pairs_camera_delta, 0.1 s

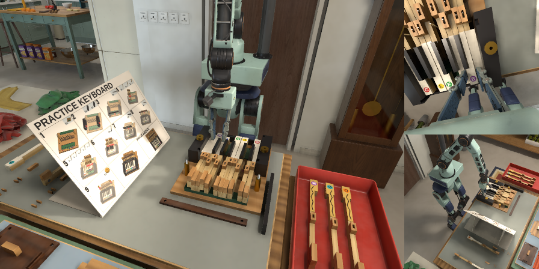R 61 1 946, 0 85 53, -95 -17 26, 29. Base. Camera 579, 0 -84 -54

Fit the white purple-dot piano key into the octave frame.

position x=+0 y=-4 z=-2 rotation rx=+0.1 ry=+0.1 rz=+0.0 grip=-1 | base forward=+0 left=+0 turn_left=+0.0
